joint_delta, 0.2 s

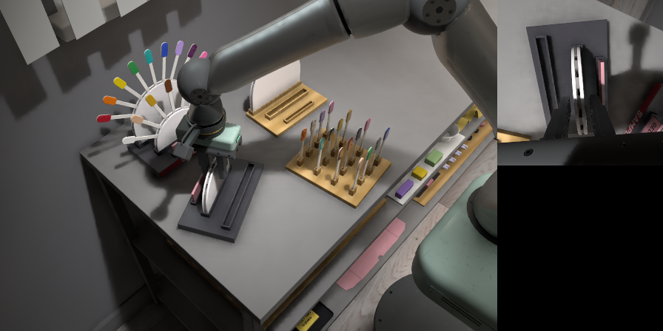R joints -26 37 18 82 -12 62 -70, 508 360 89, 0 0 -100, 90 44 0, 24. Torso joints 415. Camera 21 716 793, 48 -44 -76, -71 -70 -4

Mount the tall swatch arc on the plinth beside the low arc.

R504490502494503516496500
